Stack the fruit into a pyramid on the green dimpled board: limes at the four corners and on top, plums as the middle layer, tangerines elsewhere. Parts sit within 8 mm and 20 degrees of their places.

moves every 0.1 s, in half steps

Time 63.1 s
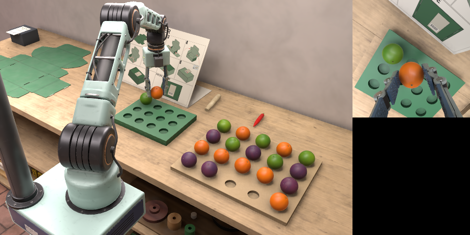C534 R482682569499600500597501526051e462582489

R503514500
R503532500
R503544500
R503544500500500497500
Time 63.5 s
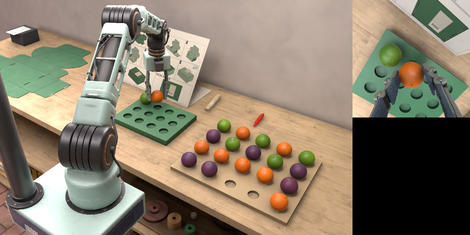C534 R482688569499600500597501526051e463584491

R501536499
R500526500
R500514500
R500506500501500501511
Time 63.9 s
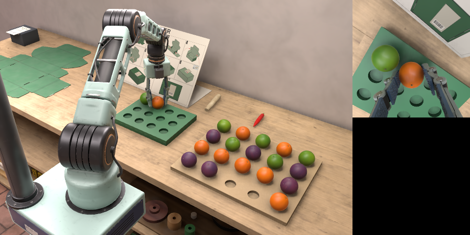C534 R482694569501600500597499526051e463587492

hold
R500498500500500500500
hold
hold
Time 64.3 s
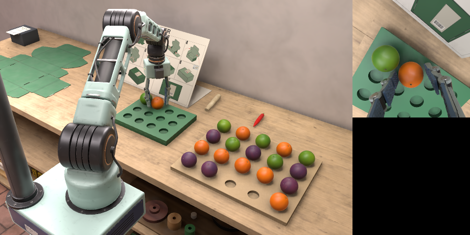C534 R482694569500600500597500526062e463587492

hold
R500480500
R500458497
R509438484500502500500
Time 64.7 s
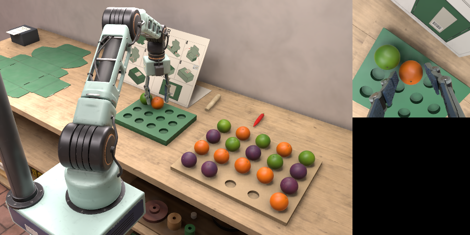C534 R482690569500600500597500526062e463585491

R519432468500508500500
R527444454500520500500
R531466444500530500505
R534484444499534501500
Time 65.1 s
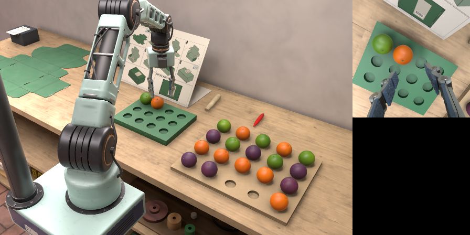C534 R488678560500600501599499512063e463573482

R534492444497534500500
R534496444497534500500
R531498444500534500500
R532500445500534500500
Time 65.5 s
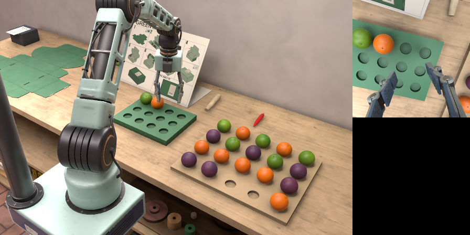C534 R495677547500600501599500486067e464566476

R532500442497536500500
R531500444497534500500
R534500444500534500500e497482477
R534500444500536500500
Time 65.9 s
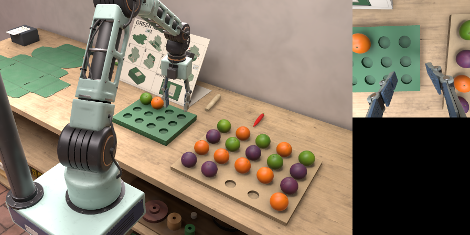C534 R502677535500600500592500460067e464561470

R532502442499536499500
R532502442499534499500
R534502444499534501500
R532504445499534501500
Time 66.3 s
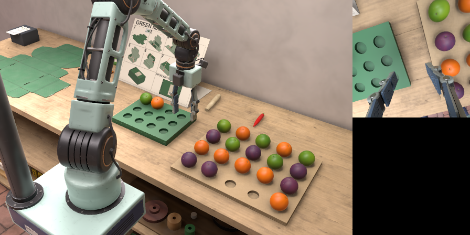C534 R509677522500600500578500437067e465558465

R534508444499534499500
R532510445499534499500
R532512445500536500500
R534516444500534500500
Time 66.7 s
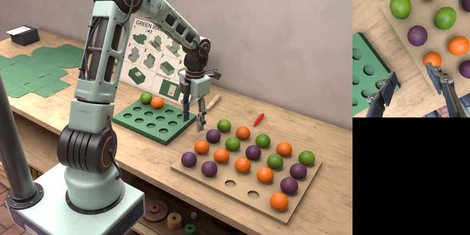C534 R517680510500600500558500419067e466556462

R532520442500532500500
R527522451499524501500
R521522460497514500500
R513514477499506499500
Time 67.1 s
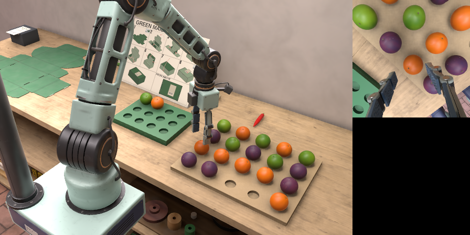C534 R523684499500600500542500409067e470556460

hold
hold
hold
R500514503
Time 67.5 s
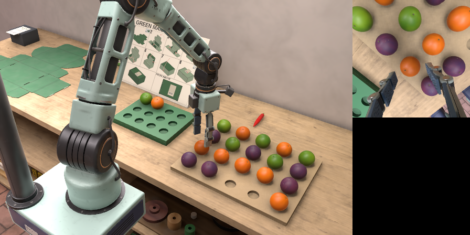C534 R523685498500600500541500409067e470556460

R502532504
R502542504
R500544503
R499534501
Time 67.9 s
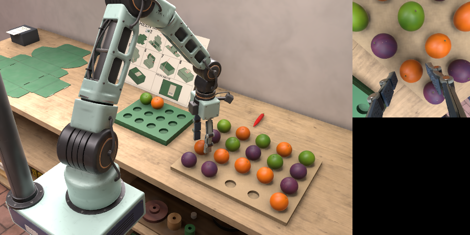C534 R524693499500600499541500409067e473560465

R499524501501498501493
R500514500
R501508499
hold
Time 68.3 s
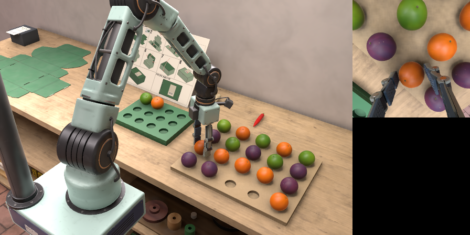C534 R523697499499600500542500409060e475562466

hold
R500498500500500500488
hold
R500500500
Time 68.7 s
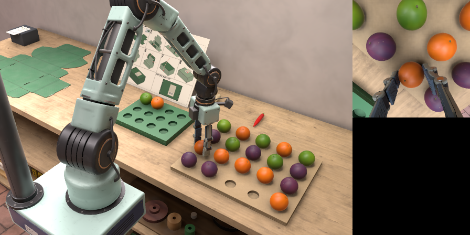C534 R523697499499600500542500409052e475562466

hold
hold
hold
R500480500
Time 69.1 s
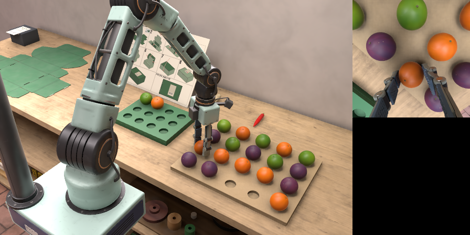C534 R523697499499600500542500409051e475562466

R497456503
R489436512
R477434522500496500500
R460444542499484499500
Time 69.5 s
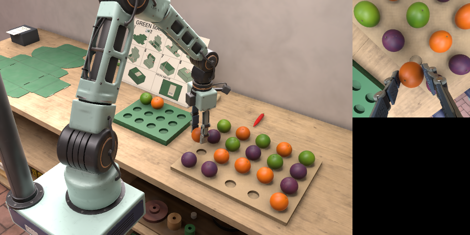C534 R520683502500600500545500411051e469556461

R445460558499474499500
R437478570500468500500
R437490570500466500500
R436496568500466500500e474510525
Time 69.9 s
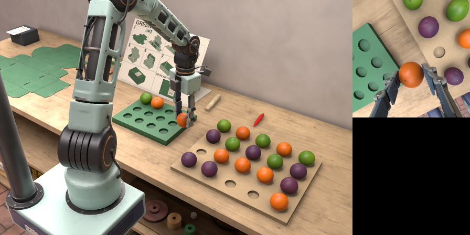C534 R506679517500600500565499424051e463555462

R436500568500466500500
R434502570501466501500
R437502567501468501500
R438500568501466501500
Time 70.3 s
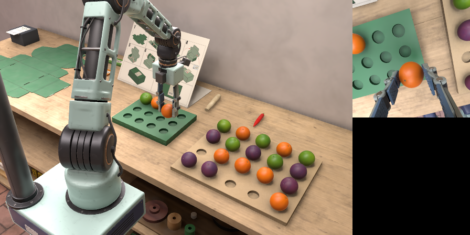C534 R492679533500600500582500443051e458559468

R436500568500466500500
R436500568500466500500
R436502568501466501500
R438504568503466500500
